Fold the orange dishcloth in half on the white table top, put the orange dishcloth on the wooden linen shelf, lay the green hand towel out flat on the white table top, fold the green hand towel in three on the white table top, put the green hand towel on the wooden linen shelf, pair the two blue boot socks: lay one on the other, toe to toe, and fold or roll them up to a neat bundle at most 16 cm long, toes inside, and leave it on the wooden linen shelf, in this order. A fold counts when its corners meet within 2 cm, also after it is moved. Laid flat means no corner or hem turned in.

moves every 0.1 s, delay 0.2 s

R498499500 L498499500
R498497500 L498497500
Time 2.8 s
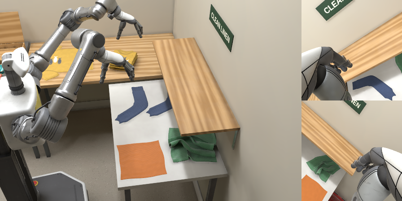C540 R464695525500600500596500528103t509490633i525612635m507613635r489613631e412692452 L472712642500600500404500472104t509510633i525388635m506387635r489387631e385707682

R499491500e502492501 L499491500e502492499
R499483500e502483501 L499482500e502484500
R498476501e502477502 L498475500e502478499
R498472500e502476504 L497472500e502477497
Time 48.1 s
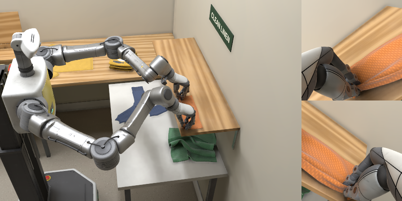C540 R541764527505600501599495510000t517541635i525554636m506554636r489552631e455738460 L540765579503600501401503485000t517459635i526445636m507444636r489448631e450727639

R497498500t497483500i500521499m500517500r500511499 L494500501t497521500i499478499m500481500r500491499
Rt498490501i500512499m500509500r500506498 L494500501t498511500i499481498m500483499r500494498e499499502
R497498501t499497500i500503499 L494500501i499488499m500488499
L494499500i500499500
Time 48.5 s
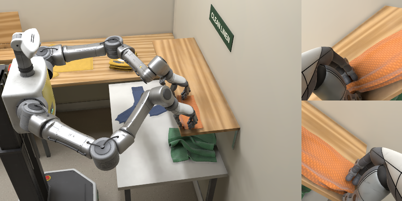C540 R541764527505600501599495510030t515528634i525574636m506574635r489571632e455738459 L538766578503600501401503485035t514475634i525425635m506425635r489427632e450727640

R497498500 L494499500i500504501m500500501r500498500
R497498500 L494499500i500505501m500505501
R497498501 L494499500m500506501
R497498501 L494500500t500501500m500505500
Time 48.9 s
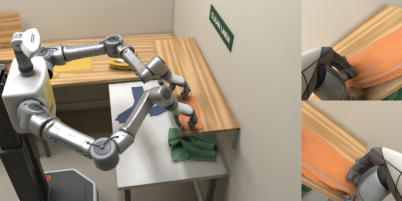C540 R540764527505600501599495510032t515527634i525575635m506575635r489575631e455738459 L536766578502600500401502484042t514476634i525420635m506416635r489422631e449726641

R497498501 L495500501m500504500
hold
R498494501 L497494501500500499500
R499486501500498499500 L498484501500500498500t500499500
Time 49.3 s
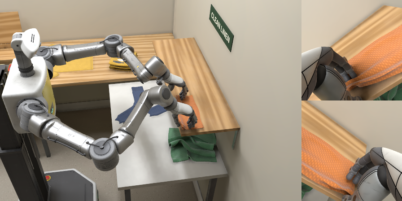C540 R540763527505600501599495510032t515527634i525575635m506575635r489575631e454738459 L534766578503600500401503484039t514477634i524422635m506422635r489422631e449726643

R498478501500497497500 L496475501500500497500
R495475500500497496500e498489497 L493470500501500496500m500499500
R488473499500497495500 L485470499501500494500
R479473497501498493500 L473470497501500491500e495485513
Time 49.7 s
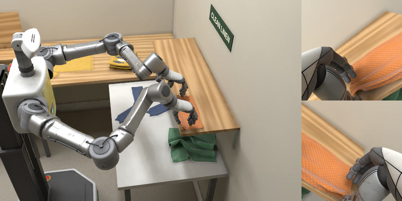C540 R540757527508600501599492513032t515527634i525575635m506575635r489575631e454736458 L534759578506600501401506484038t514477634i524422635m506424635r489422631e449724643

R475476497501499492500 L468474496501500491500
R477482497501500493500 L471480497501500493500
R486489498501500496500 L482488498501500496500
R495496500 L493495500
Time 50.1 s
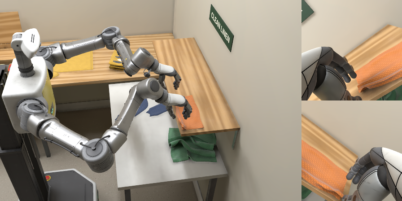C540 R532747526518598502597482515032t515527634i525575635m506575635r489575631e450732452 L524747576518598502403518485038t514476634i524422635m506423635r489422631e446717649

R499499501500500500500
hold
hold
hold
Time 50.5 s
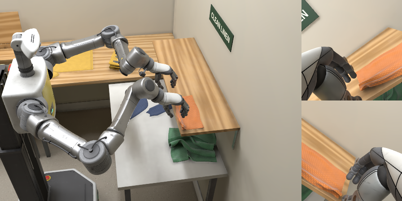C540 R530745525521598503597479515032t515527634i525575635m506575635r489575631e448731449 L521745576520598503403521485038t514476634i524422635m506423635r489422631e446716650

hold
R498498501 L498498501
hold
L498499501
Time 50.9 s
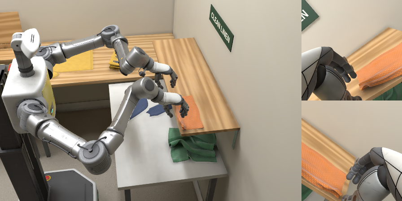C540 R530745525521598503597479515032t515527634i525575635m506575635r489575631e448731449 L521745576520598503403521485038t514476634i524422635m506423635r489422631e446716650

R498499501
hold
R495499502t500498500i500502500m500502500r500502500 L496499502t500501500i500499500m500499500r500499500
R483501504500500502500t499496500i500504500m500504500r500504500 L483501504500500501500
R468504507499500503500 L468504507499500503500
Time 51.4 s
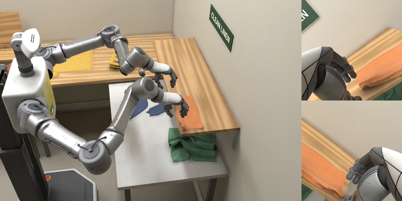C540 R529745525520598503597479515032t515527634i525575635m506575635r489575631e448731449 L521745576520598503403520485038t514476634i524422635m506423635r489422631e446716650

R456513513499500504500 L456513513499501504500e493505524
R453524516499500505500 L453524518500501505500
R466540519 L466541521500501504500
R482554520 L482555522500501502500
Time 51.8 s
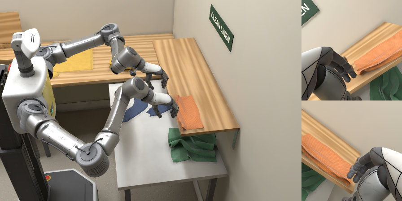C540 R515750528516599503597483515039t514523634i525578635m506579635r489579631e446731447 L507749579517599502403517485040t514477634i524421635m506422635r489421631e444717657

R492562520e505534508 L493562523500502502500e491538526
R494561520500500501500 L495562523500502501500e490536523
R494560519e505521508 L496560522500502500500e489537521
R496560517e503541514 L498560521500502501500e490539518
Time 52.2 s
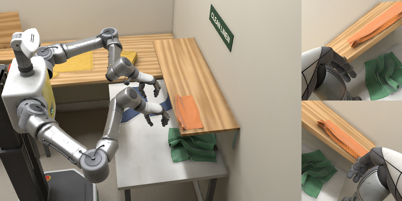C540 R508773536514599502598486515040t514523634i525578635m506579635r489579631e447742448 L500772588514599502402514487040t514477634i524421635m506422635r489421631e440730669

R502558515e502550516 L506559519500503501500e489537512
R509560513500500501500e500545517 L515560516500503501500e492535508
R517558509500500501500e500534516 L523558513499503501500e495533500
R522556506500500501500e500531516 L529555511499503501500e497530495
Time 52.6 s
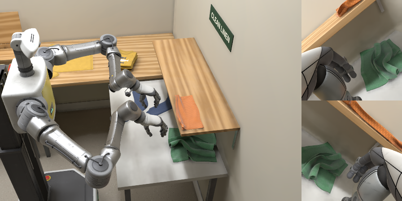C540 R508798543513599502598487515040t514523634i525578635m506579635r489579631e448758453 L501798597513599502401513491040t514477634i524421635m506422635r489421631e435745676

R524554505500500501500e500528518 L532553510500503500500e501530489
R524551505e501526519 L532551509500504500500e502528485
R520542503500500500500 L527542508499503500500e502523486
R515529502 L519529506499502500500
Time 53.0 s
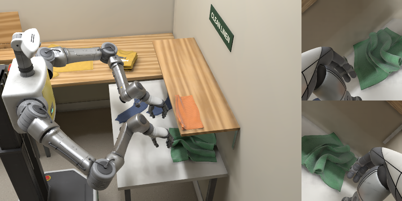C540 R517823546511599501598489515040t514523634i525578635m506579635r489579631e448772460 L514823601511599501401511496040t514477634i524421635m506422635r489421631e434758675

R508514501 L510513502
hold
hold
hold
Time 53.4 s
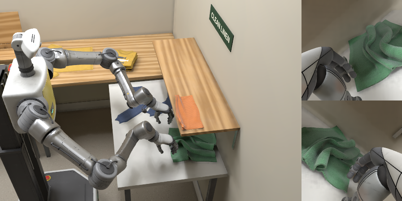C540 R523834548510599501598490515040t514523634i525578635m506579635r489579631e448778465 L521834603510600500400510499040t514477634i524421635m506422635r489421631e435765671

hold
hold
R500499500 L500499500
R501499500 L501499499
hold
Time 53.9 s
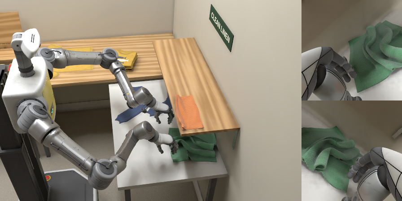C540 R523834547511599501598489515040t514523634i525578635m506579635r489579631e448778465 L521834603510599500401510498040t514477634i524421635m506422635r489421631e435765670

hold
R499499500
hold
R502502500500499501500 L502502501
R510508501500498502500 L509509502500500501500
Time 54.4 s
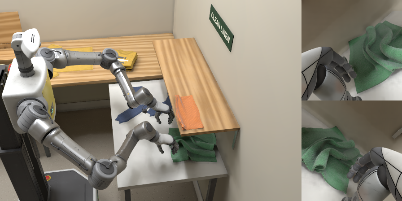C540 R524834547511599501598489515040t514523634i525578635m506579635r489579631e448778465 L522834603510599500401510498040t514477634i524421635m506422635r489421631e435765670

R520515503500497503500 L517516502500500503500
R529522504499495503500 L525522503500499503500
R529524504499494503500 L526524502500499503500
R520523503500495502500 L518523502
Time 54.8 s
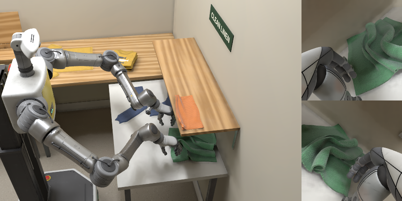C540 R530839548507600501598493519040t514523634i525578635m506579635r489579631e450779468 L527839603507600500400507498040t514477634i524421635m506422635r489421631e436766666

R509519502 L509519501500500501500e504509480
R502515501 L501515501e501508487
R499511501 L499510500e500508491
L498506501e500506494
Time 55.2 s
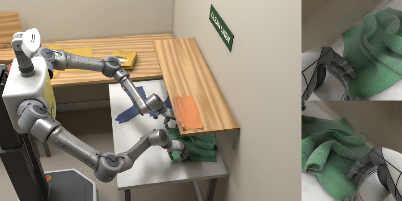C540 R537849549504600501597496525040t514523634i525578635m506579635r489579631e452780476 L534849604503600500400503498040t514477634i524421635m506422635r489421631e439771657

hold
R499502500
Lm500499501
Rt500503500i500498500m500497500r500498500 Lt500497500i500502500m500502500r500502500
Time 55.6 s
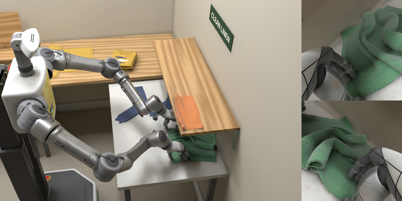C540 R537851549505600501597495525039t514523634i525578635m506579635r489579631e452782477 L534850604504600500400504498040t514477634i524421635m506422635r489421631e439772655

R499502499t501505500i500496500m500495500r500496500 L499501501t501495500i500504500m500504500r500505500
Ri500496500r500496500
R499501499t501504500i500496500m500495500r500496500 L499501501t501496500i500504500m500504500r500505500
Rt500503500i500496500m500495500r500496500 Lt501496500i500504500m500504501r500505500
Rt500503500i500496500r500496500 Li500504500
Rt500503500i500496500m500495500r500496500 Lt501496500i500504500m500504500r500505500
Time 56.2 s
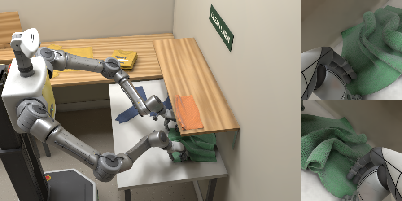C540 R538851549505600501597495525031t515527634i525575635m506574635r489575631e452782477 L534851604504600500400504498032t515473634i525425635m506426635r489426631e439772655

Rt500503500i500496500m500496500r500496500 Lt501496500i500505500m500505500r500505500
Rt501503500i500496500m500496500r500496500 L498501501i500505500
Rt501503500i500495500m500496500r500496500 Lt501496500i500505500m500504500r500505500
Rt501503500i500495500m500496500r500496500 Lt501496500i500505500m500504500r500505500
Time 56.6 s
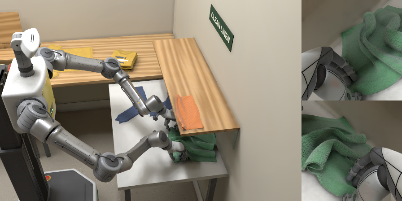C540 R538851549505600501597495525023t515530634i525570635m506568635r489570631e452782477 L534850604505600500400505498023t515469634i525429635m506430635r489432631e439772656

Rt501503500i500495500m500496500r500496500 Li500505500m500504501r500505500
Rt501503500i500495500m500496500r500496500 Lt501496500i500506500m500504501r500505500
Rt501504500i500495500m500496500r500496500 Lt501496500i500506499m500504500r500505500
R498502500i500495500m500496500r500496500 Lt501496500i500506500m500505500r500505500
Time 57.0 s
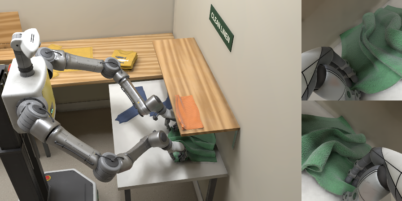C540 R538851549505600501597495525014t516533634i525565635m506564635r489565631e452782477 L534850604505600500400505498014t516465634i525434636m506435635r489438631e439772656

Rt501504500i500495500m500496500r500496500 Lt501495500i500506500m500505500r500505500
Rt501504500i500494500m500496500r500496500 Lt501495500i500506500m500505500r500505500
Rt501505500i500494500m500495500r500496500 Lt501494500i500508499m500505500r500505500
Rt501506500i500493499m500495500r500496500 Lt501497499i500508498m500506499
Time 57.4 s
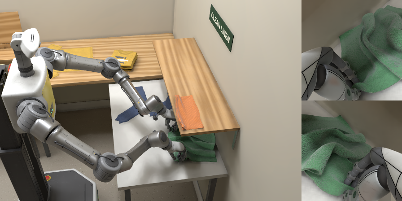C540 R538850549505600501597495524007t516536634i525559636m506560635r489560631e452782477 L534850604505600500400505498007t516463635i525440636m507440636r489444631e439772656

Rt501507500m500495500r500496500 Li499503499m500506500
R496498499t501507498i499495498m500498499r500495500 L495498500m500506499
R490488497t502517494i497490496m499494497e501492491 L489487501t502487497i498506498m500502499
R486478496t503527490i495486494m499491496 L483477502t503478494i497512496m499504497
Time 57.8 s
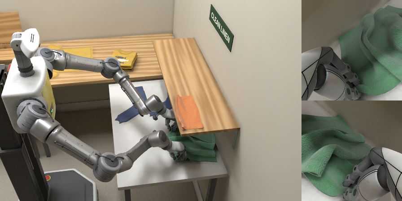C540 R538850549505600501597495525003t516537636i526555636m507557636r489556631e452782477 L534850604504600500400504498004t516464636i526444636m507444636r489448631e439772656

R484470496t504531488i495485493m499490495 L480469501t504470489i496516493m499506495
R486473497t504531488m500491496 L482474501500500500500t504471488i496516493
R492485498t504531488 L490486501t503471488i497517493m499509495
Rt504530488i494487494 Lt503472489
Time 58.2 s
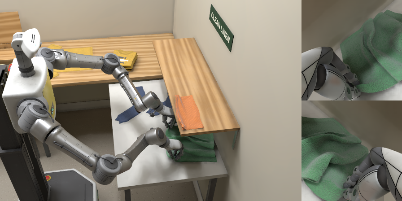C540 R533843547505600501597495525001t516537635i524553635m506555635r489552631e451778471 L529842605505600500400505498001t517461635i524444636m507443636r489449631e437768664

Rt504530488 Lt503472489
Rt504530488i493489495 Lt503472489
Rt504530488 Lt503473489m500509496
Rt504530488i495487494 Lt503473489
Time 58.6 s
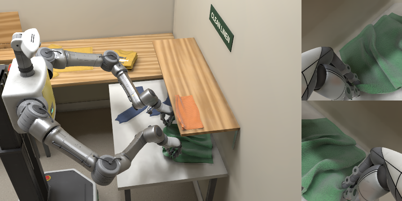C540 R531839547504600501597495524000t516537635i528550634m507555636r489552631e451776469 L527839605504600500400504497000t517460635i527444636m506443636r489449631e437766666

Rt504530488i500484493 Lt503472489
Rt504531488 Lt503472489
Rt504531488 Lt503472489
Rt504530488 Lt503472489
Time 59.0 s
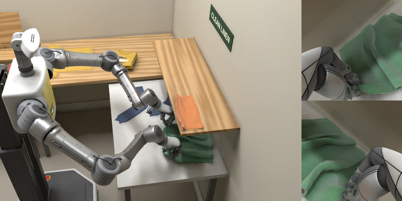C540 R531839547504600501597495524000t516537635i519553635m507552634r489552631e451776469 L526839605504600500400504498000t517460635i527444636m506443636r489449631e437766666

Rt504530488i497487494 Lt503472489
R498497499t504530488 L497496502500499499500t503472489
R494488491500501498500t504530488 L489488506500498498500t503472489
R489478482501503496500t504530488i495489495 L480478511500496496500t503472488m500510495e492491521
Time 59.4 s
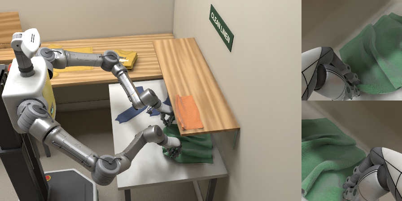C540 R531839547504600501597495524000t516537635i525550634m507553635r489552631e451776469 L526839605504600500400504497000t517459635i527444636m506443636r489449631e437766666

R484468474501504494500t504530488i495490495 L471468516501495494500t503472488
R482461469501505493500t504530488e485484466 L467462519501494493500t503472488
R484456468502504492500t504530488 L468457520501494492500t503472489
R486454470502503490500t504530488i501487494 L472455520501495490500t503472489
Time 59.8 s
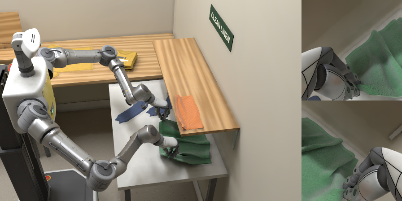C540 R527829538511599502597488520000t516537635i522551634m507553634r489552631e447774460 L518828610512599501401512491000t517459635i527444636m507443636r489449631e433763675

R490452474502502488500t504531488 L479452518502497488500t503472489e484483525
R491451477502502487500t504531488 L483451517502498487500t503472488e486482521
R488453478502501487500t504531488 L482453514502499487500t503472488e485485520
R480464479501500489500t504531488 L476463511502500490500t503472488e485489518
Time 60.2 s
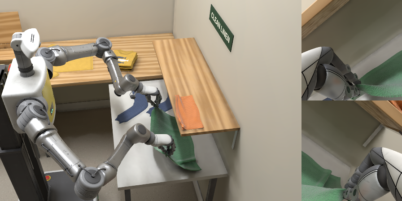C540 R523809526528596505595472515000t516537635i520551634m507552634r489552631e439766445 L508809618528596504405528486000t517459635i527444636m507442636r489449631e425757688

R468489484500500497500t504531488 L466489504501500498500t503473488e487496514
R459515490499500506500t504531488 L458515498499500506500t503473488e490507507
R457530493498500511500t504531488 L456530495499500510500t503473488e492513504
R459536494498500512500t504531488 L458536495499500512500t503472489e494514502
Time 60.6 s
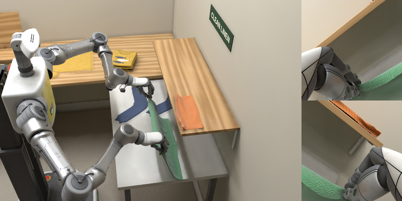C540 R513799518537593506592463514000t516537635i520550634m507552634r489552631e429760434 L496799621536593505408537486000t517459635i527444636m507443636r489449631e418752696

R462539494498500514500t504531488 L462539495498500514500t503472489e495515500
R464541495498500515500t504531488 L464540495498500515500t503472489e495515500
R466542496497500516500t504531488 L466542495498500516500t503472489e496515499
R469542496497500517500t504531488 L470542496498500517500t503472488e497514498
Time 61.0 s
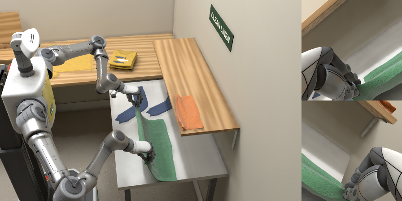C540 R495815515519598503597480515000t516537635i520551634m507552634r489552631e423761430 L479814618519598503403520485000t517459635i527444636m507443636r489449631e414758697

R473540496497500518500t504531488 L474540497498500517500t503472488e498512498
R477537497497500518500t504531488 L477536498497500517500t503472488e500509496
R482533498497500518500t504531488 L481533498497500518500t503472488
R485529498497500517500t504531488 L485529498497500518500t503472488
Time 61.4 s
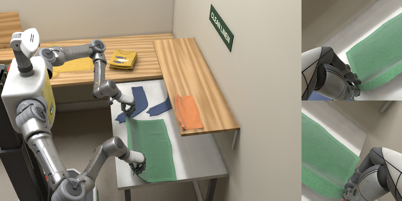C540 R482833513495600499599505515000t516537635i520551634m507552634r489552631e421764430 L465833616495600499401495485000t517459635i527444636m507443636r489449631e413765696

R489522499498500514500t504531488 L489522499498500514500t503472488
R492515499499500510500t504531488 L492515500499500510500t503472488
R495506499499500505500t504531488 L495507500t503472488
R498501500t504531488 Lt503472488
